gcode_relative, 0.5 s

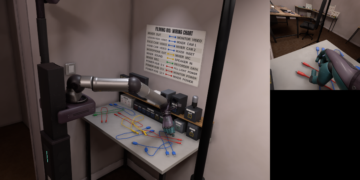R 558 -421 51, 19 -36 -91, -84 -55 4, 16, tips 17 25 106, 17 69 108, 7 44 74, -10 40 66, -22 39 59. Base. Camera -594 -1186 858, 66 67 -34, 72 -69 5

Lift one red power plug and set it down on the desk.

G91 G1 X-0.1 Y-2.1 Z-4.4 A0.2 B-0.2 C-0.3 S15.2
M100 (thumb) 0.1 1.0 0.0
M100 (index) 0.2 -1.1 -0.5
